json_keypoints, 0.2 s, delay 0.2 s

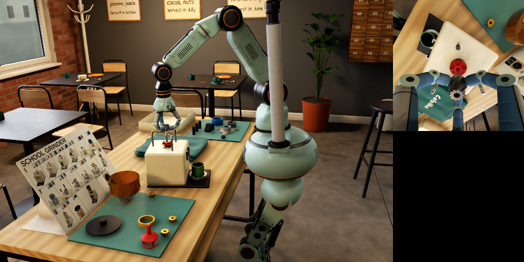R 399 253 235, 0 -1 -100, 97 23 -1, 28, tips 0 -24 132, 18 10 131, -19 10 132. Base. Camera -187 1616 738, 29 -90 -33, -95 -30 -3
{"arm": {"points": [399.4, 254.1, 355.3, 375.6, 247.8, 235.4, 422.2, 258.8, 235.1], "thumb": [0.0, -23.7, 131.7], "index": [18.3, 10.3, 131.2], "middle": [-18.6, 9.9, 132.0]}, "base": [0.0, 0.0, 0.000]}

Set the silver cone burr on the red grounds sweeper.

{"arm": {"points": [402.6, 254.7, 334.0, 385.0, 248.9, 214.3, 417.2, 256.4, 213.8], "thumb": [0.0, -7.6, 121.7], "index": [1.3, -4.7, 117.2], "middle": [2.4, -3.1, 113.9]}}
